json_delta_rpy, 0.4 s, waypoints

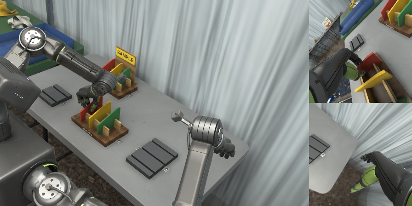R 418 -444 243, 0 -1 -100, 100 -1 0, 96, tips 15 -12 123, 21 106 124, 4 106 125, -13 107 122, -28 104 102. L 464 148 78, -3 5 -100, -5 -100 -5, 13, tips 14 -32 124, 20 -61 126, 3 -61 125, -10 -42 57, -22 -41 51. Base. Camera -253 -702 945, 65 47 -60, 64 -76 11

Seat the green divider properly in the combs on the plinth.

{"right": {"position": {"x": 0.4, "y": -0.2, "z": -0.3}, "rotation": {"roll": 0.4, "pitch": 0.0, "yaw": 0.5}}, "left": {"position": {"x": 0.0, "y": -2.8, "z": 41.9}, "rotation": {"roll": -0.2, "pitch": 0.1, "yaw": 0.3}, "grip": 0.23, "thumb": {"thumb_x": 1.0, "thumb_y": 4.0, "thumb_z": 0.0}, "index": {"index_x": 3.0, "index_y": -5.0, "index_z": -1.0}, "middle": {"middle_x": 2.2, "middle_y": -4.6, "middle_z": 0.9}, "ring": {"ring_x": 0.1, "ring_y": 2.1, "ring_z": 8.8}, "little": {"little_x": 0.3, "little_y": 1.8, "little_z": 5.1}}, "base": {"forward": 0.0, "left": 1.0, "turn_left": 0.0}}
